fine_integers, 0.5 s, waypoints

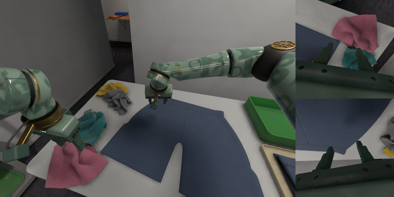R 583 -178 132, 33 -13 -94, 29 96 -3, 59. L 418 160 186, 0 0 -100, 45 89 0, 59. Base. Head -15 42. Camera 192 -22 527, 72 -19 -67, -26 -97 0
58267,-17839,13156,3963,27591,-1206,5879,41823,16013,18623,-7340,-30525,-35,5879,0,0,0,-2643,7317

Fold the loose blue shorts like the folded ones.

65526,-22767,10176,5212,26014,-1579,4900,44930,11740,15494,-9987,-29827,-44,4900,21,7,9,-2674,7317
